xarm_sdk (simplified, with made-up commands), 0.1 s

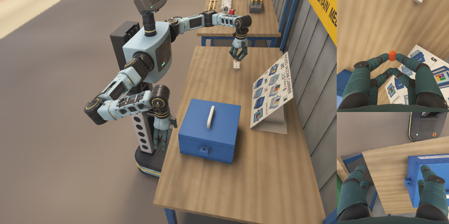R 306 -467 262, 0 0 -100, 0 100 0, 112, tips 19 -66 131, 19 66 131, -19 66 131, -19 -66 131. L 490 255 238, 0 1 -100, 83 56 0, 10, tips 19 12 129, 19 -15 131, -19 -4 131, -19 5 131. Base. Camera 602 -993 991, -33 64 -70, 92 37 -10
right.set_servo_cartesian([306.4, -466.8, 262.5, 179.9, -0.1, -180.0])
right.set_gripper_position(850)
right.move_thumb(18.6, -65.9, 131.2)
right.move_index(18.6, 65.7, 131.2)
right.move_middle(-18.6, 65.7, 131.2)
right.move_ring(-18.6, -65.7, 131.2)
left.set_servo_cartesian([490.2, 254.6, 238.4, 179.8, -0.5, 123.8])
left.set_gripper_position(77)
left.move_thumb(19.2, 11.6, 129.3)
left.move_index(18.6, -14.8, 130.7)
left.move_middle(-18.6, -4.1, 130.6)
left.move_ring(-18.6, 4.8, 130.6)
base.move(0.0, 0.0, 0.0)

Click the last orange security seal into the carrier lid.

right.set_servo_cartesian([306.5, -467.1, 262.3, 179.9, -0.1, -180.0])
left.set_servo_cartesian([495.1, 227.3, 239.0, 179.8, 0.0, 129.6])
left.set_gripper_position(0)
left.move_thumb(19.0, -17.5, 110.3)
left.move_index(18.6, 31.1, 92.6)
left.move_middle(-18.6, 38.9, 88.2)
left.move_ring(-18.6, -38.3, 88.1)
base.move(0.0, -0.1, 0.0)
